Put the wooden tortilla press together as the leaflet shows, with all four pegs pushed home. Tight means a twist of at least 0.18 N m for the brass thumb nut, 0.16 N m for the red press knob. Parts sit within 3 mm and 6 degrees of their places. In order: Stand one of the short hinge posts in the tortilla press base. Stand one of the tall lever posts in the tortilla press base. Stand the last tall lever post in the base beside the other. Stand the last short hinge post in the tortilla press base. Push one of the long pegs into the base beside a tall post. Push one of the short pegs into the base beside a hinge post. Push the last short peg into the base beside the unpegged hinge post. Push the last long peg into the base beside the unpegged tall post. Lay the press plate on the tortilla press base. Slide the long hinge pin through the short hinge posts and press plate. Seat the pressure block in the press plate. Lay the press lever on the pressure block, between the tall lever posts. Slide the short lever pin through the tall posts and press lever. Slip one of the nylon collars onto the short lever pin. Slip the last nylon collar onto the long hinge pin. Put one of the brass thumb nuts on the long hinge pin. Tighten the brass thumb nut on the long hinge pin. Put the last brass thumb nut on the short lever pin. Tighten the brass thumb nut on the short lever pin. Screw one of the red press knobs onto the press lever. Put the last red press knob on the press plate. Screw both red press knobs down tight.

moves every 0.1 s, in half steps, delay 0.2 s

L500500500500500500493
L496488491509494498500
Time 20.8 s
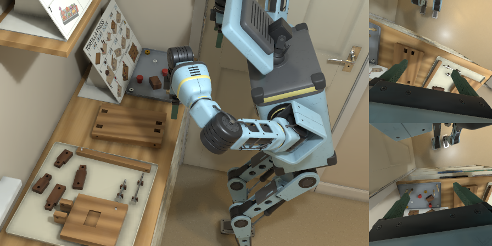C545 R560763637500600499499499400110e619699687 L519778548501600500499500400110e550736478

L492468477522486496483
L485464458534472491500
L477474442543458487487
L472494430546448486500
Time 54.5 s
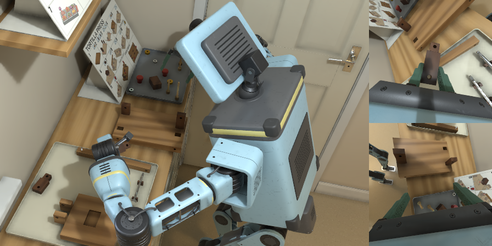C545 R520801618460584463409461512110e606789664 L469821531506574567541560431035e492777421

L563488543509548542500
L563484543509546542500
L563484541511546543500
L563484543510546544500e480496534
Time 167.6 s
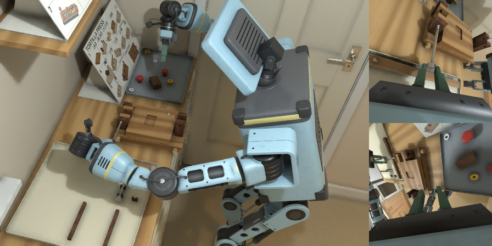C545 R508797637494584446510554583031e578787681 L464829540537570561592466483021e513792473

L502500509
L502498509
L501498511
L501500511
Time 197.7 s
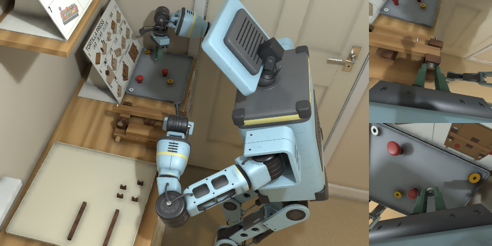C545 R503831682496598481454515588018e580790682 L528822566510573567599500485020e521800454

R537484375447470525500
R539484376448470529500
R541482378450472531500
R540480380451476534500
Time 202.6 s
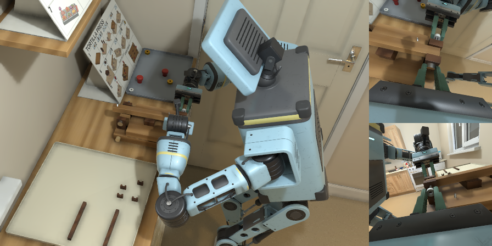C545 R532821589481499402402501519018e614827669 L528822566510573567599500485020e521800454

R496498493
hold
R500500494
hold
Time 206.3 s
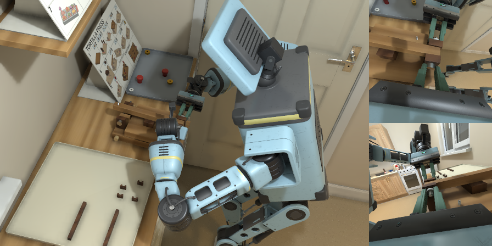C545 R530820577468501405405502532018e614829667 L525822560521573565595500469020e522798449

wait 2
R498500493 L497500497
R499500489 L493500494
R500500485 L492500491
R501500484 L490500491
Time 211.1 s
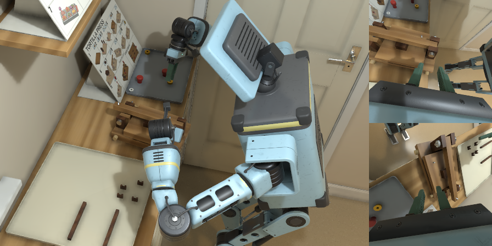C545 R515800609482588457466453419030e577792671 L519807541522573564595500468036e522790434

hold
hold
hold
hold
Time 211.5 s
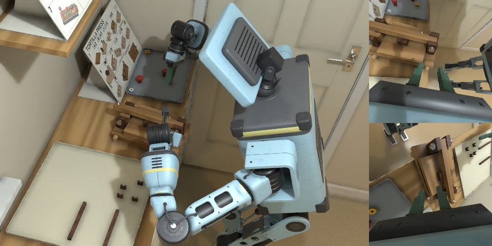C545 R514800605482588457465453419030e576792667 L518807538522573564595500468036e521790430

hold
hold
hold
Re503490505
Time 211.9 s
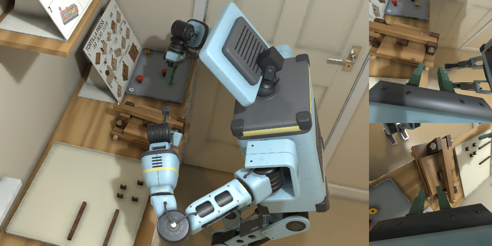C545 R514800605482588457465453419030e576792667 L518807538522573564595500468036e521790430

Re511472513
Re514462516
Re516458517
Re515460515
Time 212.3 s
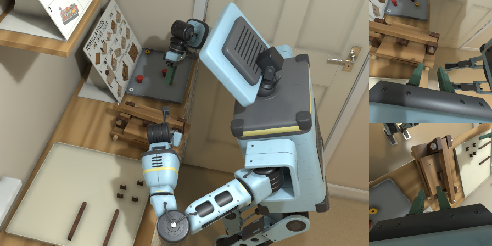C545 R514800605482588457465453419030e577790669 L518807538522573564595500468036e521790430

Re513464512
Re510464509
Re512464510
Re510468507
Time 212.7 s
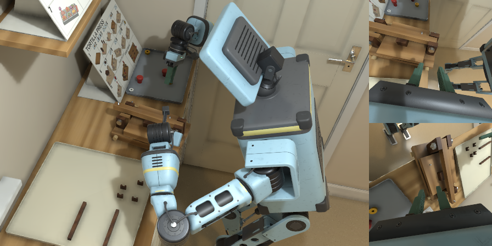C545 R514800605482588457465453419030e580781672 L518807538522573564595500468036e521790430

hold
hold
hold
hold
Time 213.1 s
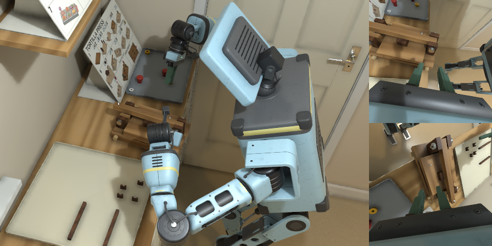C545 R514800605482588457465453419030e582775673 L518807538522573564595500468036e521790430

R491508508500514492500 L478508512
R483516516501530484500 L451516528498500501500
R472522525502542478500 L428524540
R467526530501552473500e479494492 L414526546496500501497
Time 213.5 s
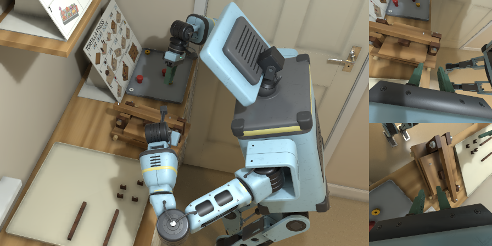C545 R513801606483589458457455422030e582775673 L515809540522574564595500468036e520790432

R467528530501558473500 L409528549496500501500
R467526530503558474500 L409526549498500501500
R466526532503558476500 L409528549498500501500
R466528532504558478500 L409530549495500503500
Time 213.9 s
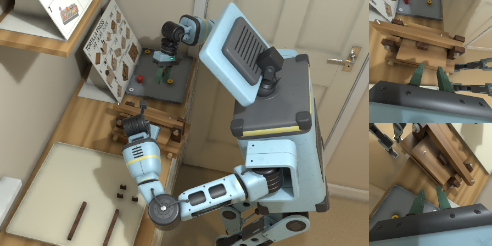C545 R507806612485592465426466442030e578775671 L499814549522575562595499468033e514792445

R467526530506558479500 L409528549
R469524529505556481500 L412526548497500503500
R469526529505558483500 L424522541
R466526532507560483500 L441516533498498501500
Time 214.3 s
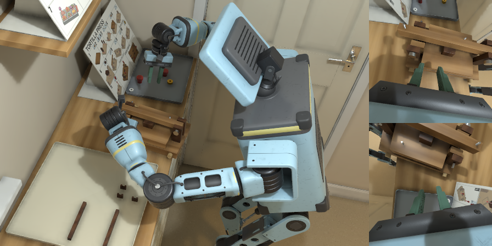C545 R498813620490596474402485485030e572775668 L477821561522577560594499467033e510791464

R466526532507560483500 L466508517
R467526530508560486500e474496482 L488502505
R467526528508560488500e474496482
R467526530510562488500e474498480 L498500499
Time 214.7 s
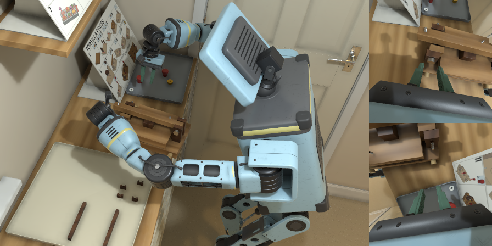C545 R491819627493598483405499530030e566776665 L466825567522578558594499467033e509787480

R466530532510562488500
R466528532509560490500
R467532530510562493500
R469536529512560495500
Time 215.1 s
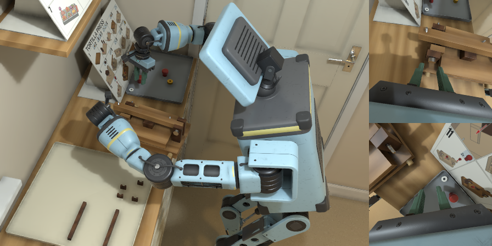C545 R483825633497600492429504570030e560776660 L466825567521578559595499467033e509787480

R475538522509546496500
R483538516507530498500
R491524508504516499500
hold
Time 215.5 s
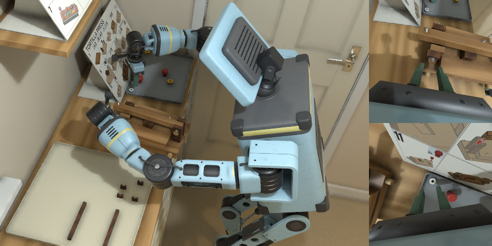C545 R477833639500600499462501592030e553778654 L466825567521578559595499468033e509787480

R500500500
hold
hold
hold
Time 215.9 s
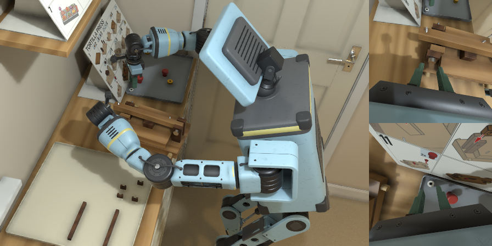C545 R477835640500600500466500594030e552779653 L466824567521578559595499468033e509787480

R498514501 L505510505499500502500
R497528503 L507520512
R498532501498500499500 L508528517
R498528499 L508526517500498500497
R500524500 L505516512
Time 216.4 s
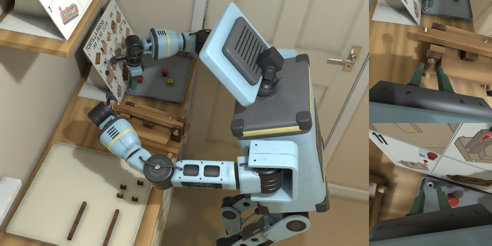C545 R476838640500600501466500594030e552780652 L467827568520579558595500467033e510788481

R500518500 L503504505500500500468
R500512500 L501502502
R500506500499500502470
R500504500
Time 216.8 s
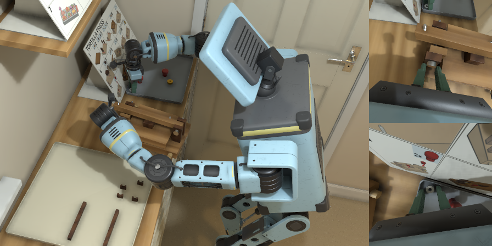C545 R476843640500600500466500594030e552783652 L468830570520579558595500468021e510790482

R500504500500500500500
hold
hold
R500478500
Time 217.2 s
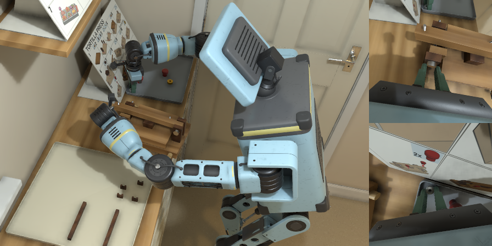C545 R476844640499600500466500594019e552783652 L468830570520579559595500468020e510790483

R501454496496498501500
R502442480477494508500
R505450462456490515500
R507468454444486522500
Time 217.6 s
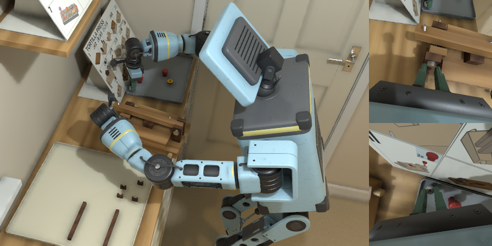C545 R476839640499600498465501594019e553781653 L468830570520578559595500468020e510790482

R506486450441486525500
R506492450439486526500
R506492450440486529500
R506490450439488531500
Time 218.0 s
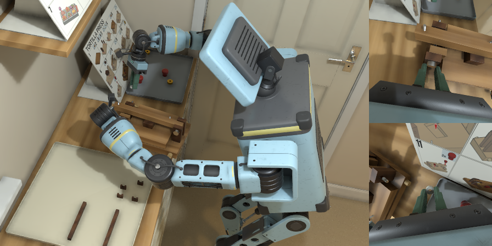C545 R477831630487591461455529584019e561785660 L468830570520579559595500468020e510790482

R508488450439490531500
R509488455441492531500
R509490455441494533500
R509492455440494535500
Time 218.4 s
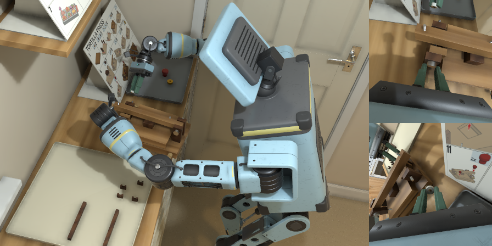C545 R479829619474560424438550561019e570796662 L468830570520579559595500468020e510790482

R509496461445496534500
R506508471457498527500
R505520481470500517500
R503516488483500508500
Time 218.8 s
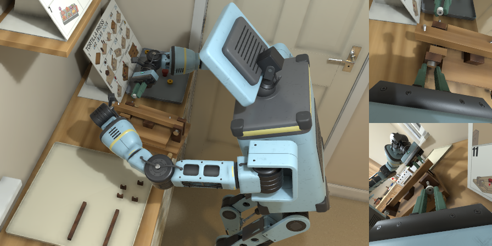C545 R481827610468516407423553535019e575811658 L468830570520579559595500468020e510790482

hold
hold
hold
R494500490
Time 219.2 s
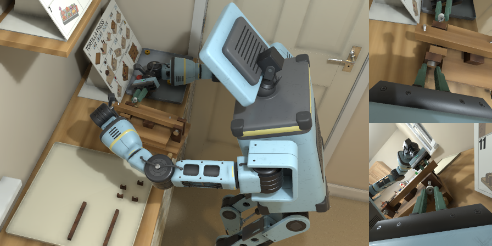C545 R481829608467500406418550528019e575818653 L468830570520579559595500468020e510790483

R490496483
R488494482
R489494487502500501500
R493496488
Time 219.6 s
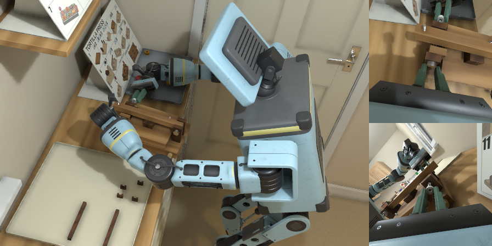C545 R480828606467499405419551528019e574818652 L468830570520578559595500468020e510790482

R496498491
hold
hold
R500502500
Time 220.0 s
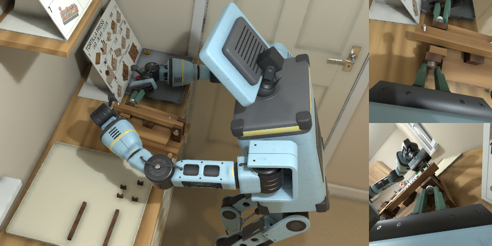C545 R479827603467500405418550528019e573818652 L468830570520579559595500468020e510790482

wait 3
R496500493
R494498486
R492498483
R492498483
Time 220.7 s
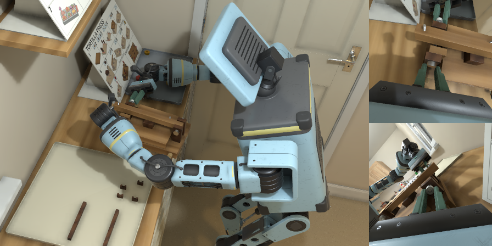C545 R478828602467500405418551528019e573818651 L468830570520579559595500468020e510790482

hold
hold
hold
hold
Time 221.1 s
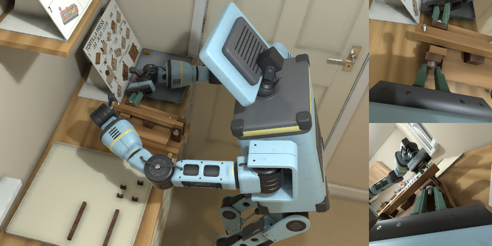C545 R477827599467500405418551528019e572818650 L468830570520579559595500468020e510790482

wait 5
R499500502500500500511
R500500506
R509500526504500499500
R523502557511500499500
R536504572524500494503
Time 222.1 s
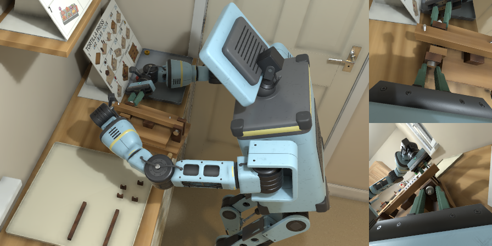C545 R477827600467500405418551528030e572818650 L468830570520579559595500468020e510790482

R546508573543500489500e544440566
R549508568556500487500
R550508566560498486500
R548508564560496486503
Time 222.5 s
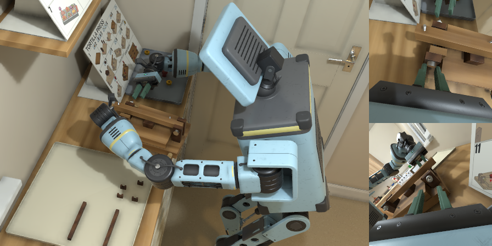C545 R485828614468520407421548538033e579810661 L468830570520579559595500468020e510790482

R548506566560496486500
R549504568561496484500 L500502500
R551502569559496483500
R551500569559496483504
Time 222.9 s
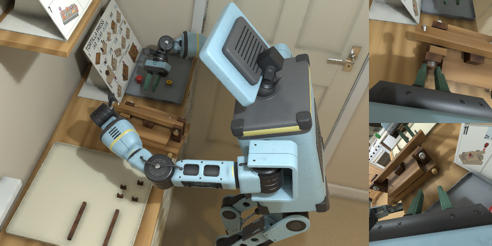C545 R496830628474562426424534556036e587795671 L468830570520579559595500468020e510790483

R551500571559494481500
R551502571560494480500
R549504570559494481500
R543510560551494483503
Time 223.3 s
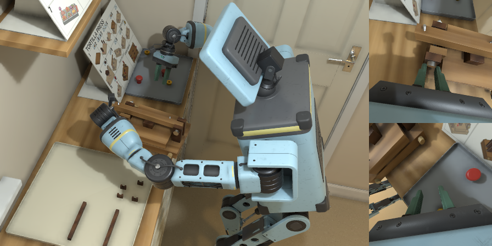C545 R507830644486591461425516565040e591785675 L468830570520579559595500468020e510790483

R530522542535496487500
R516522523521496491500
R506512508
hold
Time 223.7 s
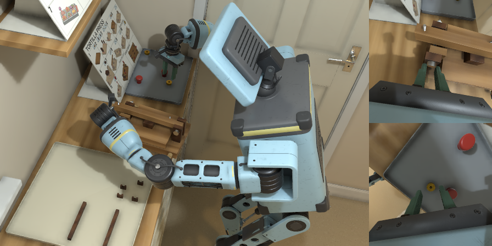C545 R516832655497600494424502565043e592782676 L468830570520579559595500468020e510790482

hold
R500500500
R499510498
R498526493
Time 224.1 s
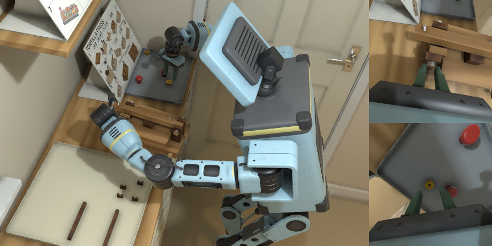C545 R517834657500600500423500564043e592783676 L468830570520579559595500468020e510790482

R496538491
R497538495
R499530498500500500493
R500516500
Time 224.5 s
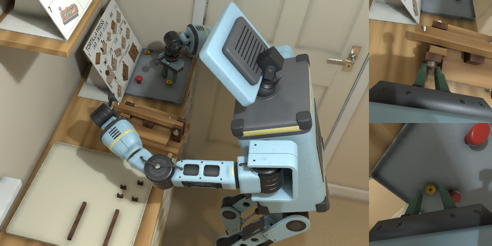C545 R517840656500600500423500564043e592784675 L468830570520579559595500468020e510790482

R500506500500500500463
R500504500
hold
hold
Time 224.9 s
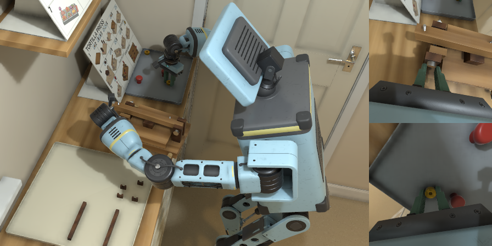C545 R517843656500600500423500564026e592786675 L468830570520579559595500468020e510790482

R500478500
R495452496496500501500
R479440473477496508500
R463446448458490515500e496488501
R452466434446486520500
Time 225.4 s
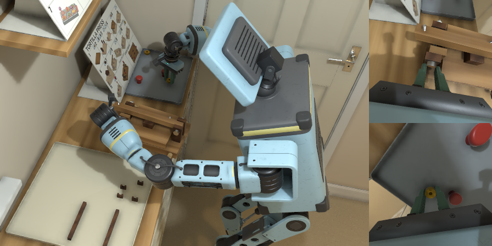C545 R517838656499600499423500564026e591784675 L468830570520579559595500468020e510790482

R445482428441486525500
R445490424440486529500
R445490424439488531500
R444488426439490531500
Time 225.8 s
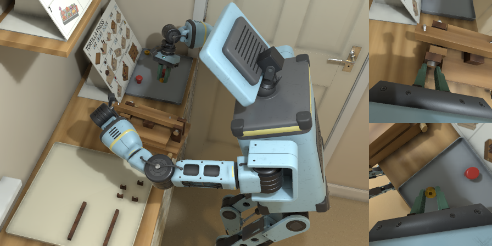C545 R507830642487592462417511555026e590785675 L468830570520579559595500468020e510790482

R444486428441490533500
R445486430440492535500
R447486431440494535500
R448488433442494536500
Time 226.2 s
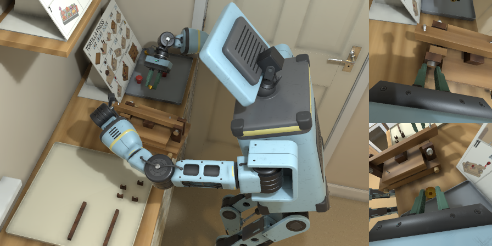C545 R494827626474561425410512541026e586795671 L468830570520579559595500468020e510790482

R451492438445496532500
R462506452457498525500
R476518468472500517500
R490514485485500508500
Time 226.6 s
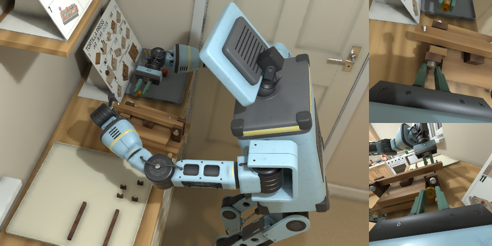C545 R483824612467515407406504534026e578811659 L468830570520579559595500468020e510790482

hold
hold
R496500491502500501500
R492498483
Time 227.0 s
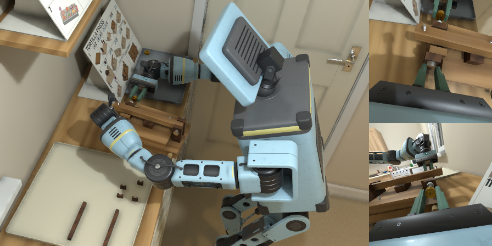C545 R480826608467499406406501533026e574817652 L468830570520579559595500468020e510790482

R493498481
R495500488
R497500495
R499500498
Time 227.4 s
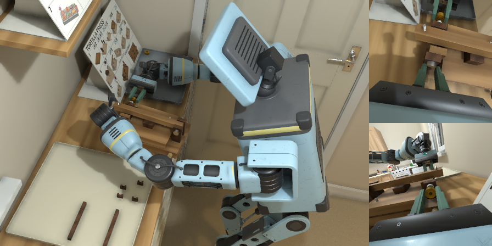C545 R479826605467500406406500533026e573818652 L468830570520579559595500468020e510790482

hold
hold
R499500498506500514500 L500502500494500486500
R498500493510500530500 L500502500489500474500
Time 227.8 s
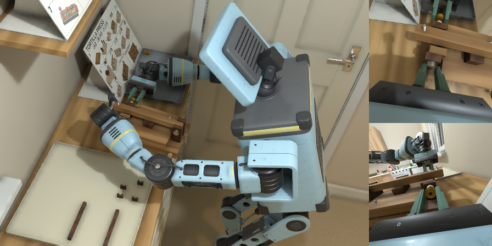C545 R478826604467500406406500533026e573818651 L468830570520579559595500468020e510790482

R496502493511500534500 L502502501491500479500
R495500495511500534500 L502502501496500491500
R496500493513500535500
R496500493510502530507 L501500502500500500507
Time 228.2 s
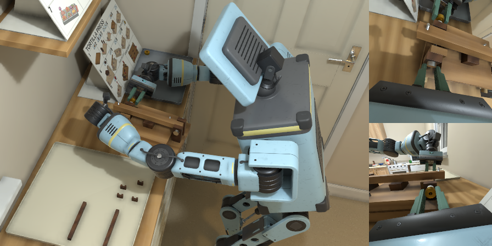C545 R478826603467500406407482533026e573819650 L468831570530578555594486468021e511786491

R498500493501502504500 L499500504505500512500
R497500495491500474500 L499500504509500527500
R497500495485500452500 L499502504515500542500
R497500495480500440500 L498502506517500549500
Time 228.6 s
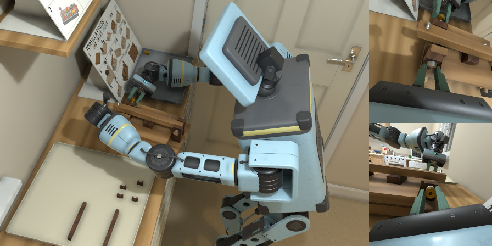C545 R478826603466500406412466532026e573820649 L468831570528579555594489468021e511787489

R499500498475502433500 L497502503520502554500
R499500498473502426500e500482515 L496502505522502562500
R499500498475500428500 L499500504520502560500
R498500499479500442500 L501500504515502548500
